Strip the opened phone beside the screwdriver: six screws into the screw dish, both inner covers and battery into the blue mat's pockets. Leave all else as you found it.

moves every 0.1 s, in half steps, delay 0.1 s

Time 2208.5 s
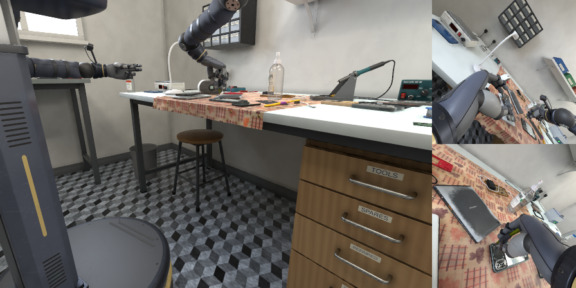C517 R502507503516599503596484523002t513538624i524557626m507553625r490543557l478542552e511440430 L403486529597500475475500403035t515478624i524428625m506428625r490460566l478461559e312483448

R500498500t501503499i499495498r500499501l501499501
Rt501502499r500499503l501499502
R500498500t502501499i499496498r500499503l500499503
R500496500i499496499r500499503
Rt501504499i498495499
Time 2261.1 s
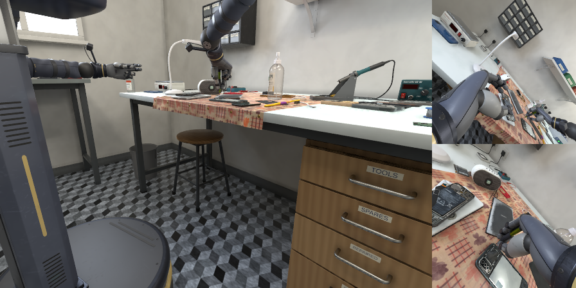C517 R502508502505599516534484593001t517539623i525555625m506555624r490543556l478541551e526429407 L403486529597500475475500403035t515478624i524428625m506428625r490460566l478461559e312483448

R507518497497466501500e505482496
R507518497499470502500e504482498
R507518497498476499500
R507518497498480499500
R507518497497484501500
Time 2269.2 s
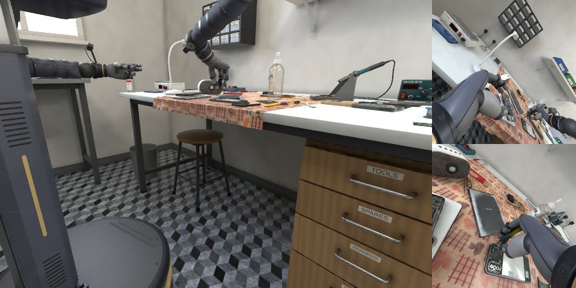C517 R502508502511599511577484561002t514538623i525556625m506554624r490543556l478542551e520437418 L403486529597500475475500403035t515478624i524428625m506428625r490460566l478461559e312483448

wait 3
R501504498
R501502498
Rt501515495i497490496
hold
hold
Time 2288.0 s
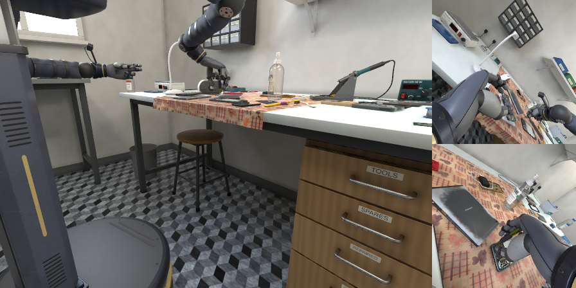C517 R502508504516599502599484506022t515528624i524566625m506566625r490540564l478539559e508444431 L403486529597500476476500403035t515478624i524428625m506428625r490460566l478461559e312483448

Rr500500502
hold
hold
hold
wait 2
R499510497
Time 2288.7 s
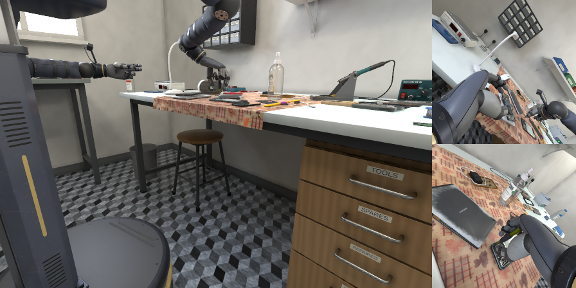C517 R502508504516599501599484497022t515528624i524566625m506566625r490540566l478539559e505445434 L403486529597500475475500403035t515478624i524428625m506428625r490460566l478461559e312483448

Rt500502501i500496500m500496500
Rt500503501i500495500m500495500
Rt500504500i500495500m500495500
Rt500505500i500495500m500495500
Rt500505500i500495500m500495500
Rt500504500
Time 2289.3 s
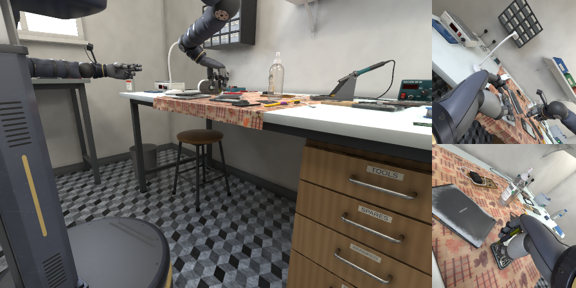C517 R502508503516599501599484497011t516533625i524560626m506559626r490540566l478539559e505445434 L403486529597500475475500403035t515478624i524428625m506428625r490460566l478461559e312483448

Rt500501499i500498499m500499499
Rt500505498i499496498m500497498r500500499
Rt501512496i498493498m500494497r500500497l501500498
Rt501518493i498490496m499490495
R499510497m499491496r500500497l501501497
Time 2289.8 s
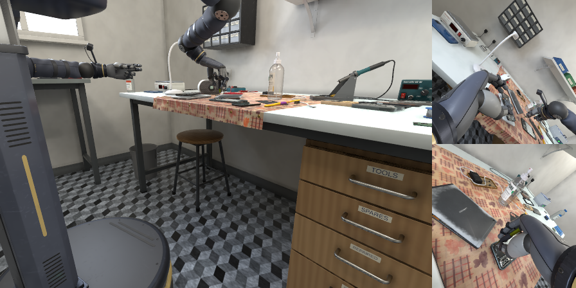C517 R502508503516599501599484497005t516537624i524558626m506557625r490540564l479539558e505445434 L403486529597500475475500403035t515478624i524428625m506428625r490460566l478461559e312483448

R501512498i498489496m499491496r500500497
R501514498m500493497l500500498
R501514498497496501500t502516494r500500497l500500498
R500514496497490501500l500500498
R500514496499484502500
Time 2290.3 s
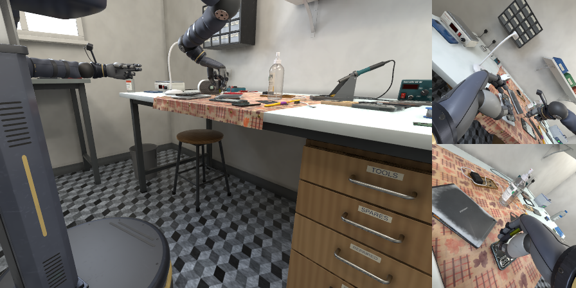C517 R502508503516599501599484499003t516538623i524557625m506555624r490540560l479540555e505445434 L403486529597500475475500403035t515478624i524428625m506428625r490460566l478461559e312483448

R502514497499480502500r500501497l500501498
R503514495499476502500
R502514494499474502500
R502514494497470501500t501517494r500501499l500501498
R503514495497464501500
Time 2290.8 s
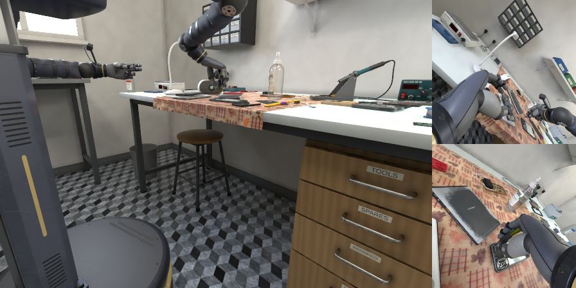C517 R502508503515599505597484520003t516538623i524557625m506555624r490541557l478541552e510444429 L403486529597500475475500403035t515478624i524428625m506428625r490460566l478461559e312483448

R503514495499462502500e527486470
R503514495499460502500r499501499e528484468
R503514495497460501500e525484469
R503514495498460499500
R503514495500460500500
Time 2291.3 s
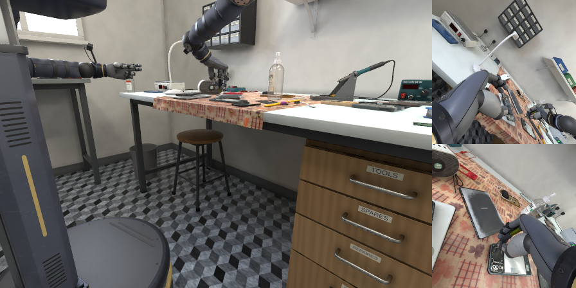C517 R502508503513599510583484554003t516538624i524557625m506555624r490542556l478542551e517439421 L403486529597500475475500403035t515478624i524428625m506428625r490460566l478461559e312483448

R503514495499460502500
R505514496497460501500t500516494m500495498r500501500
R505514496497460501500
R505514496499460502500e517482470
R505514496499460502500e515480474
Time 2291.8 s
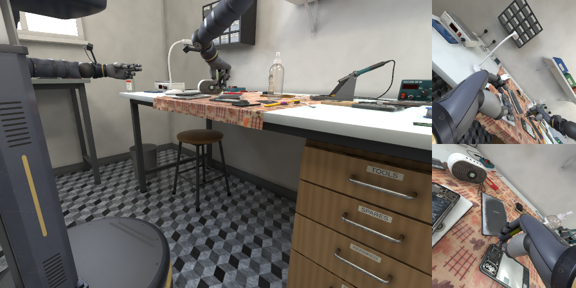C517 R502508502509599514557484580003t516538624i524557625m506555625r490543556l478542551e523435412 L403486529597500475475500403035t515478624i524428625m506428625r490460566l478461559e312483448

R505514496497460501500e513480475
R505514496498460499500t500515494i498490496e510484480
R505514496500462500500t500514494
R505514496499464502500
R505514496497466501500t500515494
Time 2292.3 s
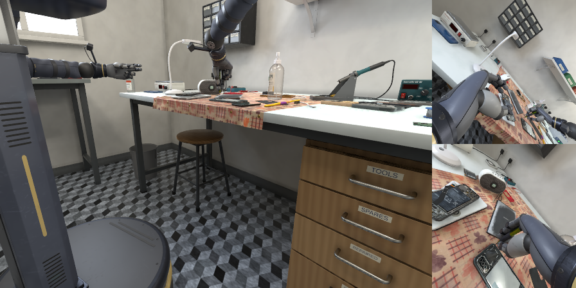C517 R503508502503599517524483596003t516538623i524556625m506555625r490543556l478542551e526429406 L403486529597500475475500403035t515478624i524428625m506428625r490460566l478461559e312483448

R504514498497470501500t501516494
R504514498497476501500i497490496
R504514498500480500500
R504514498500484500500
R504514498497488501500
